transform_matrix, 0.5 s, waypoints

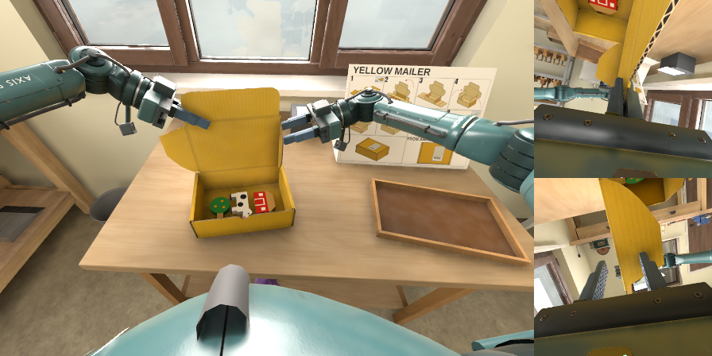R 553 -119 947, -3 97 -25, -100 -3 1, 49. L 558 70 990, 0 -82 -57, 100 1 -1, 3. Base. Head -8 46. Camera 109 -11 1257, 69 -10 -72, -14 -99 0
right matrix: -0.001 -1.000 -0.028 0.553 -0.255 -0.027 0.967 -0.119 -0.967 0.008 -0.254 0.947; gripper: 0.049
left matrix: -0.010 1.000 0.003 0.558 0.570 0.008 -0.822 0.070 -0.822 -0.007 -0.570 0.990; gripper: 0.003
base: 0.000 0.000 0.000
head: -0.140 0.805

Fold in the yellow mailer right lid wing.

right matrix: -0.001 -1.000 -0.028 0.562 -0.255 -0.027 0.967 -0.084 -0.967 0.008 -0.254 0.946; gripper: 0.000
left matrix: -0.012 1.000 0.011 0.558 0.568 0.016 -0.823 0.068 -0.823 -0.004 -0.569 0.990; gripper: 0.000
